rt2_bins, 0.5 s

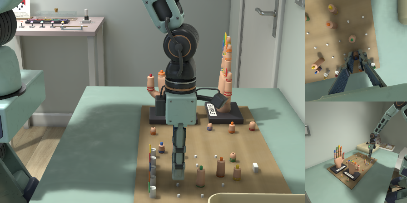R 451 -55 53, 0 0 -100, 7 -100 0, 17. Base. Camera 456 -952 546, -6 93 -35, 100 7 0

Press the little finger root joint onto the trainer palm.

0 130 184 183 128 128 128 255 128 128 128
